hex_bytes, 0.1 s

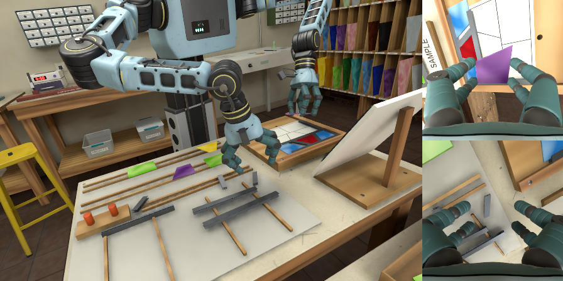R 68 309 486, 23 97 9, 97 -23 -4, 60, tips 19 -38 121, 19 38 121, -19 38 121, -19 -38 121. L 263 279 713, -14 92 -37, -21 34 92, 50, tips 19 33 131, 19 -33 131, -19 -33 131, -19 33 131. Base. Camera 1211, -6 43 90, 99 13 0

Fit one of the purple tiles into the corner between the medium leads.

7FD80584087B7D682C74F8008008008008008008008008008008008007F481585F741769760AF3800800800800800800800800800800800800800800800
